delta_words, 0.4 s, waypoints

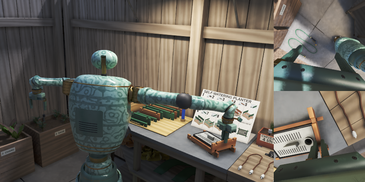R 552 723 1391, -2 100 -2, 47 -1 -88, 11. L -736 712 1828, 0 100 0, 96 0 -27, 110. Base. Camera 813, 1 29 96, 100 -3 0

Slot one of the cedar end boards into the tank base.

R down 18 tipaway 0 close 11 L right 0
